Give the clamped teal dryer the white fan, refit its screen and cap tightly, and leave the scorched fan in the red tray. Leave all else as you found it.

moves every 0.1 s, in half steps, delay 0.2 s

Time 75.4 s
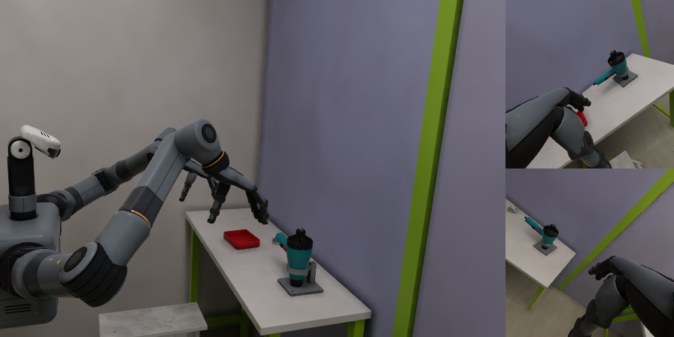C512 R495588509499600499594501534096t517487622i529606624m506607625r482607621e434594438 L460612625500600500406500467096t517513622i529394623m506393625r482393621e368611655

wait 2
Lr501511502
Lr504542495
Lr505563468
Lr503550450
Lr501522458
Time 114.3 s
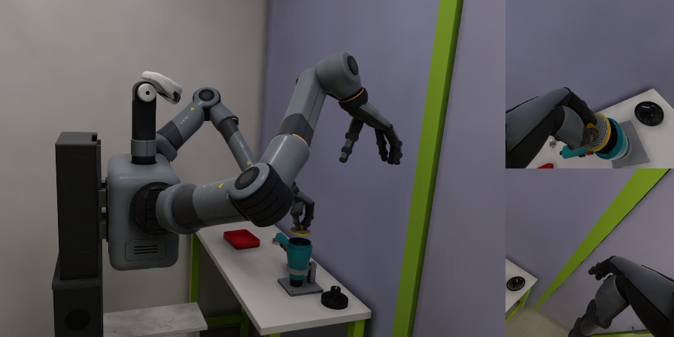C512 R570548513499600499595501530096t517487622i529606623m506607625r482607621e507554445 L545623599500600500418500443005t517464623i524442625m506442624r487458557e462532638

L475504430500510500500e516492475
L473522420500514500500e525498471
L473542418500516500500e538506466
L472560423500516500500e548516464
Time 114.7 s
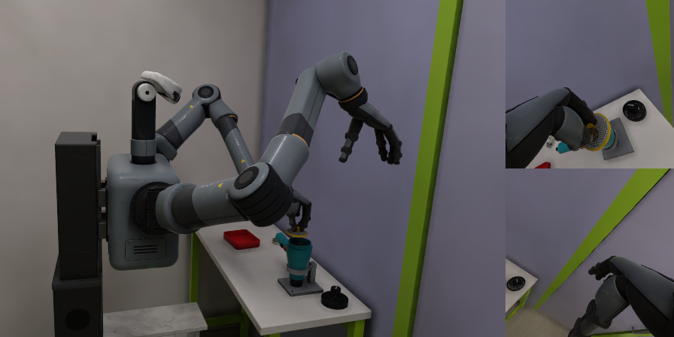C512 R569548513499600499595501530096t517487622i529606623m506607625r482607621e507554445 L540622587500600500415500448005t517464623i524442625m506442624r487458557e463530634

L475576430498516501500e553530465
L479586441498516501500e556542468
L485594455500516500500e556552472
L488596464500516500500e553560475
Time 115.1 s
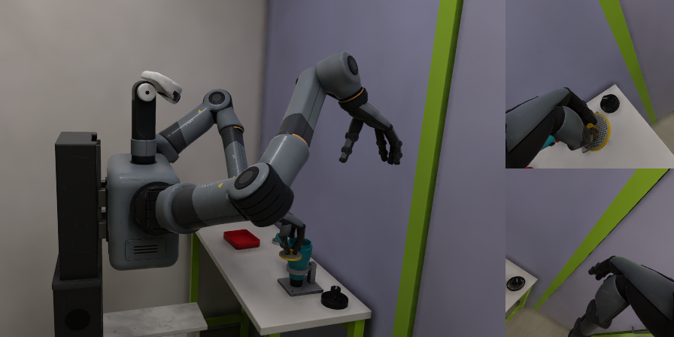C512 R570548513499600499595501530096t517487622i529606623m506607625r482607621e507554445 L534636571500600500409500458005t517464623i524442625m506442624r487458557e473533626

L491594476500516500500e545562483
L493586483497514499500e536560488
L495576491497510499500
L497566497500508500500
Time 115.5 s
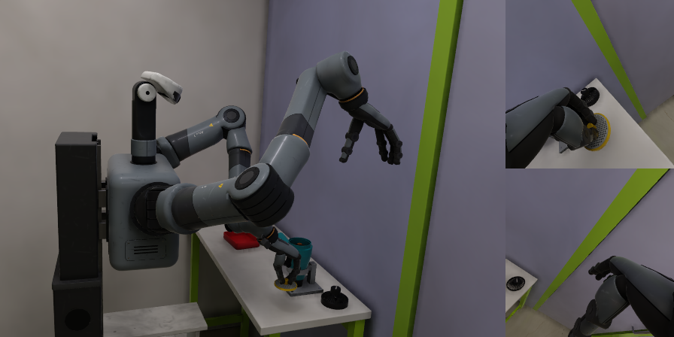C512 R570548513499600499595501530096t517487622i529606623m506607625r482607621e507554445 L532656564500600501405500469005t517464623i524442625m506442624r487458557e484545620

L499554498
L500544500
L500532500e509522496
L501520502t501492498i500505498m500504498r500499500e506512493
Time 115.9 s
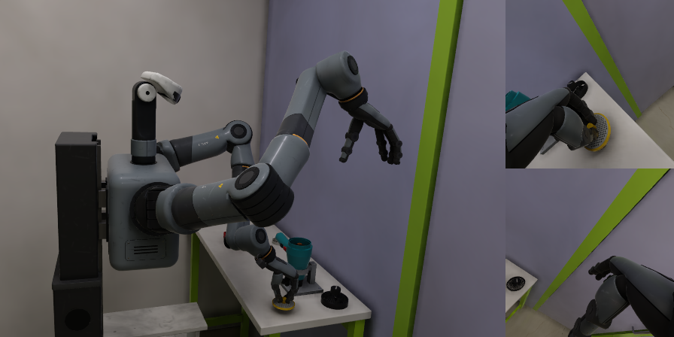C512 R570548513499600499595501530096t517487622i529606623m506607625r482607621e507555445 L531670563499600500403500474005t517464623i524442625m506442624r487458557e490557619

Lt500497499i500502499m500501499r500499500
L498500501t500501500i500499500m500499500r500501500
Lt500501500i500498500m500499500r500501500
Lt500502500i500498500m500498500
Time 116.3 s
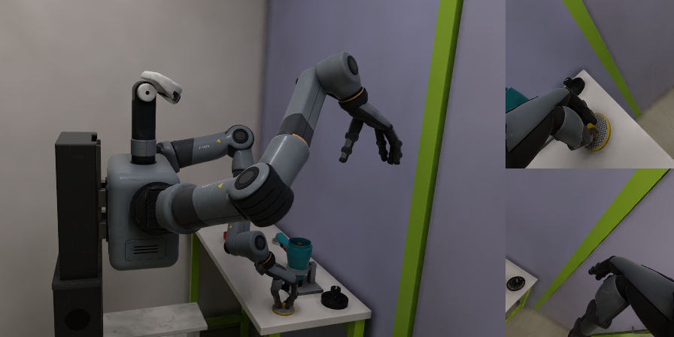C512 R569548513499600499595501530096t517487622i529606623m506607625r482607621e507554445 L531673563500600500403500474006t517465623i524442624m506442624r486457557e491560618

Lt500502500i500497500m500497500
Lt500505500i500495500m500495500r500500502
Lr500501505
Lr500501505
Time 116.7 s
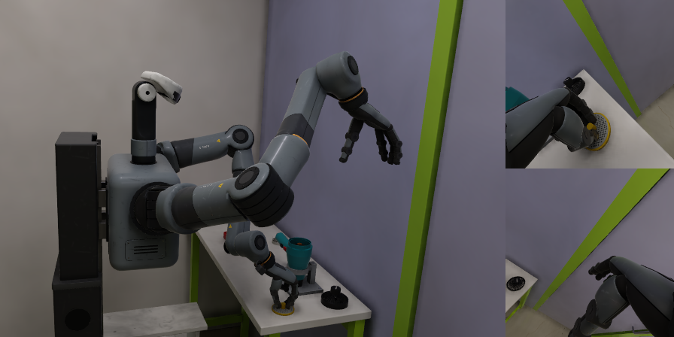C512 R570548513499600499595501530096t517487622i529606623m506607625r482607621e507554445 L531673563500600500404500474012t517467623i525439624m506439624r487458557e491560618

Lr500501506
Lr500501505
L500496500
L500486500r500500502
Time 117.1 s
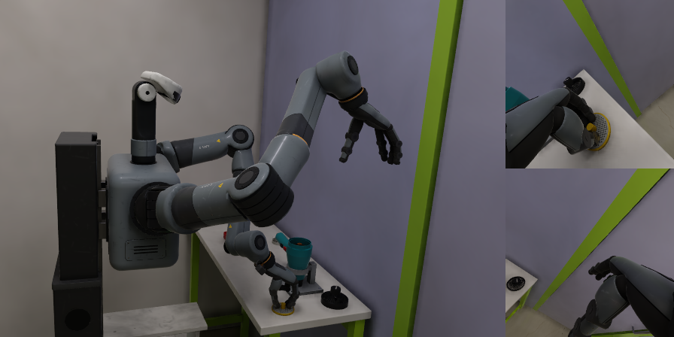C512 R570548513499600499595501530096t517487622i529606623m506607625r482607621e507554445 L531673563500600500404500474018t517471623i525435624m506436624r487460564e491560618

L500470500
L500454500
L501440502500498500500e481452505
L503426507500494500500e472440506
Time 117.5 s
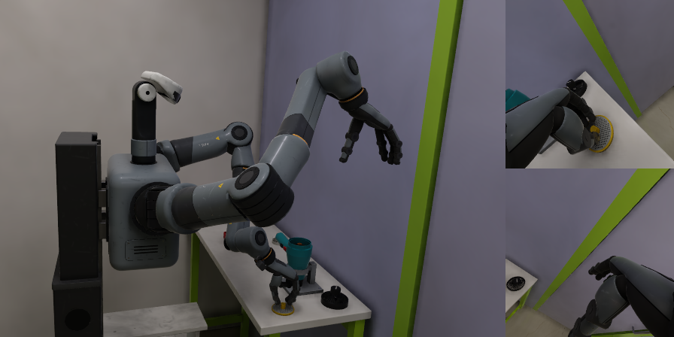C512 R570548513499600499595501530096t517487622i529606623m506607625r482607621e507554445 L531669563500600500404500474019t517471623i525435624m506436624r487460566e490558619

L504414516500488500500t500499500i500501500m500501500e464434512
L508406525500484500500t500497500e456432519
L511402534500484500500t500499500i500501500e449436524
L515406545500484500500t500497500i500501500m500501500e446442527
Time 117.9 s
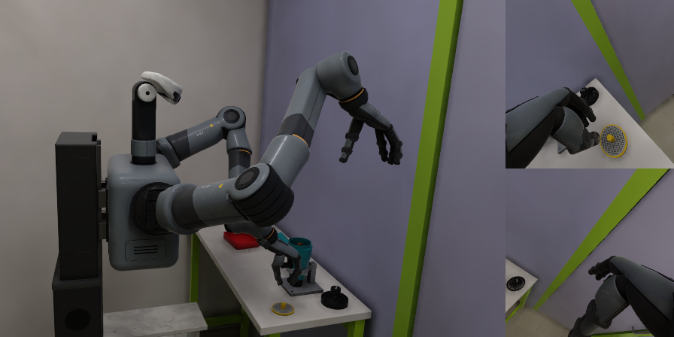C512 R570548513499600499595501530096t517487622i529606623m506607625r482607621e507555445 L532652565500600500405500468018t517470623i525436624m506436624r487460566e484546621

L517412556501482502500t500501500e445452530
L523418564501482502500t500501500e444462532
L526430572500484500500e448474531
L527444575500484500500
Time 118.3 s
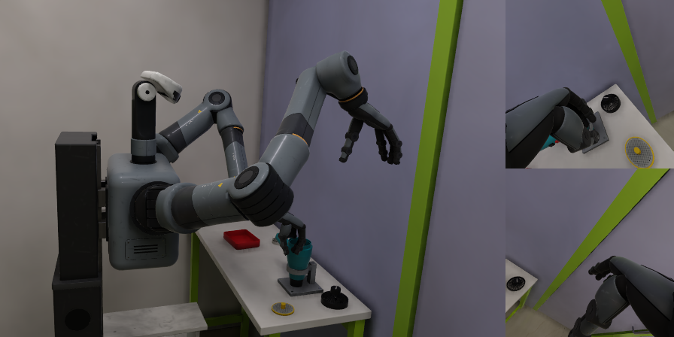C512 R570548513499600499595501530096t517487622i529606623m506607625r482607621e506554445 L536632576500600500410500456015t517469623i525437624m506437624r487460566e472533627

L525460576500484500500
L523482570503488501500
L521502560503490501500
L516522541
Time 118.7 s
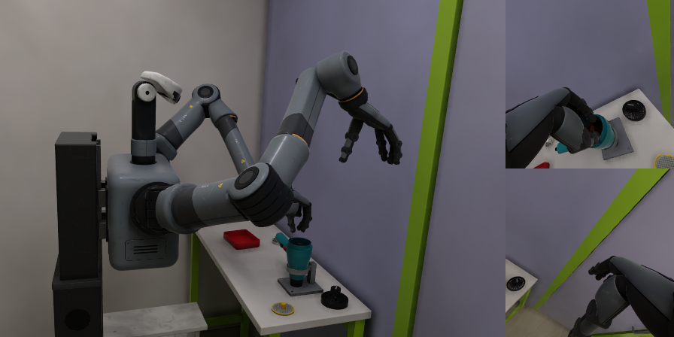C512 R569548513499600499595501530096t517487622i529606623m506607625r482607621e507554445 L542621592500600499416500446016t517470623i525437624m506437624r487460566e462530634

L509532522e510512503
L503532507
L501524502
L500512500
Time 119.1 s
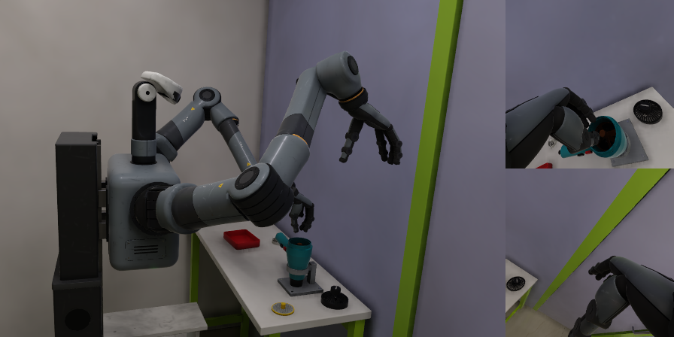C512 R570548513499600499595501530096t517487622i529606623m506607625r482607621e507554445 L544626600499600500418499443016t517470623i525437624m506437624r487460566e462532637

hold
hold
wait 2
L500512500
L500522500499498498500
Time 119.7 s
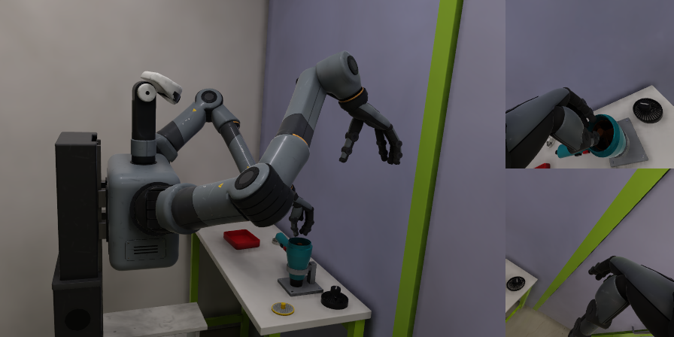C512 R570548513499600499595501530096t517487622i529606623m506607625r482607621e507554445 L544629600500600500418500443016t517470623i525437624m506437624r487460566e464533637

L500526500
L500526500
L499528498
L499526498
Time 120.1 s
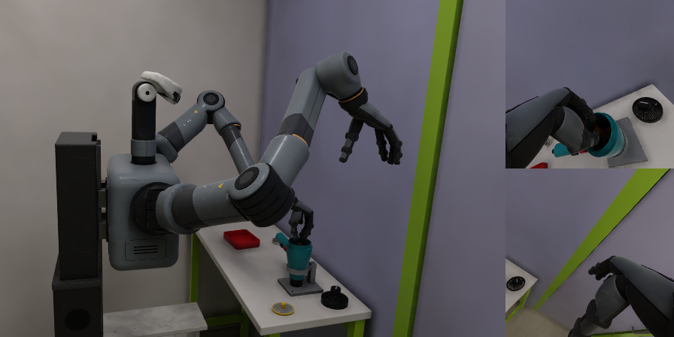C512 R570548513499600499595501530096t517487622i529606623m506607625r482607621e507554445 L545632600500600500418500442016t517470623i525437624m506437624r487460566e466535637

L500522500
L500516500t500498500i500502500m500502500
L500508500500502500500t500496500i500504500m500499500
Lt500496500i500505500m500499500
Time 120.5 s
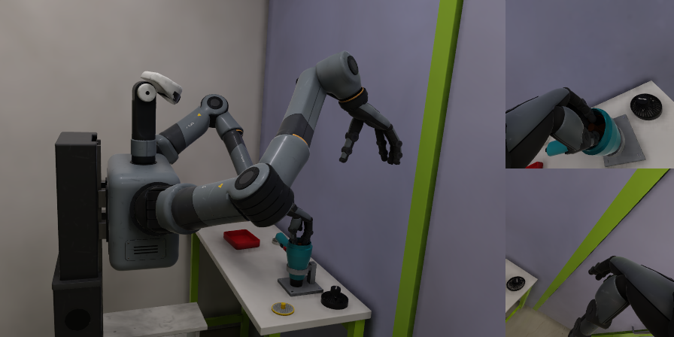C512 R570548513499600499595501530096t517487622i529606623m506607625r482607621e507554445 L545638599500600500418500442016t517470623i525437624m506437624r487460566e468538637

L498502501t500496500i500505500
Lt500496500i500499500
Lt500496500
Lt500499499i500504499
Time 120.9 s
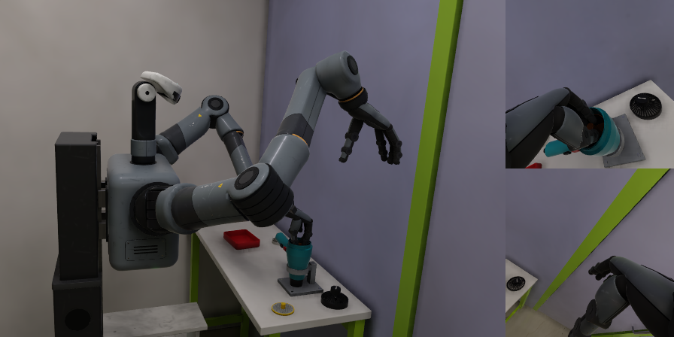C512 R569548513499600499595501530096t517487622i529606623m506607625r482607621e507554445 L545639599501600500418500443010t517465623i525440625m506438624r487460566e469539637

Lt500496498i499507498m500502499r500500499
Lt501492497i499509498m500505499r500500497e500506506
L500494500t501490497m500505499
L498484501r500500497e492502512
L498470501r500500497e485496510
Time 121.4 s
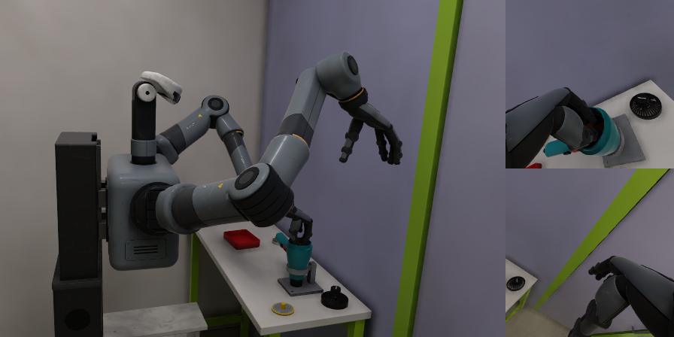C512 R570548513499600499595501530096t517487622i529606623m506607625r482607621e507554445 L545639599500600500418500443007t517464623i525441625m506438624r487460565e469539638

L498460501t501490497i499507498m500505498r500500497
L499456498r500500497
L499458498
L499466498r500499497
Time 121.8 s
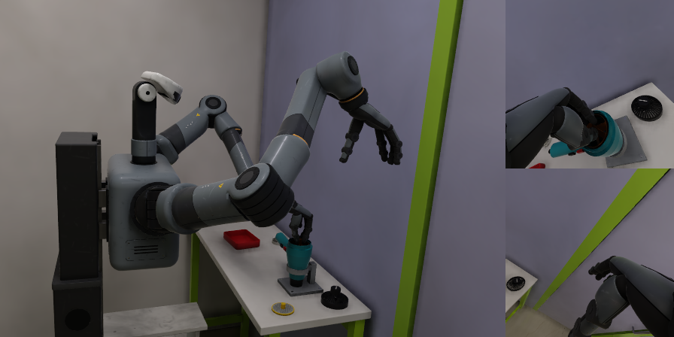C512 R570548513499600499595501530096t517487622i529606623m506607625r482607621e507555445 L544633600500600500418500443007t517463623i524442625m506438624r487460561e466538640

L500474500
L501484502
Lr500499499
hold
